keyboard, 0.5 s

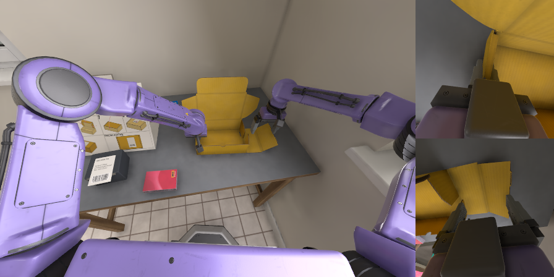R 264 492 441, -6 100 0, 100 6 5, 93. L -53 546 446, -2 91 42, 100 0 5, 13. Base. Camera 566, 0 78 62, 100 0 0

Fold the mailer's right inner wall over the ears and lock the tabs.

R> d23 f29 w1 j2 x1 L> x9
